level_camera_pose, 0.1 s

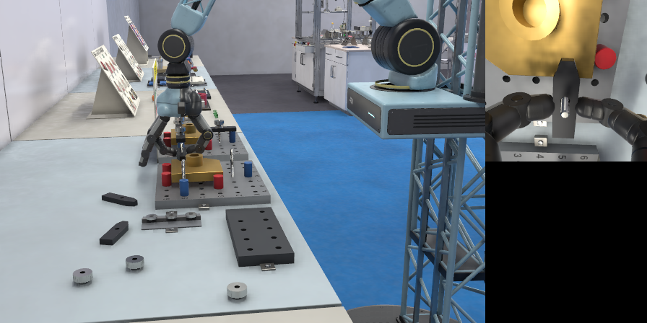R -161 367 1400, 0 100 0, -99 0 -12, 21, tips 0 -24 157, 30 97 176, 0 20 160, -30 95 176. Base. Camera 427, 0 27 96, 100 1 0
R460592600500600500401500488021t500500500i500500500m500500500r500500500 B500500500

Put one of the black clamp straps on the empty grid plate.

R460592600500600500401500488006t500503498m500494498
